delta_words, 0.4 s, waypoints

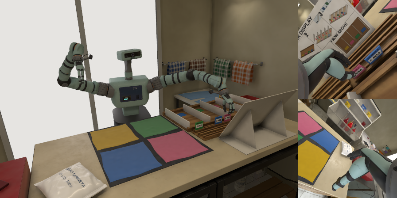R -409 241 1171, 0 100 0, 24 0 -97, 81, tips 13 -10 103, 18 89 104, 3 90 105. L 494 510 1230, 0 100 0, -43 0 90, 23, tips 13 -22 105, 17 -57 105, 3 -57 105. Base. Camera 589, -2 31 95, 100 5 0

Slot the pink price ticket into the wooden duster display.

R right 0 tipaway 0 L right 2 down 25 away 1 tipaway 0 open 1t500501500i500500500m500500500 B500500500
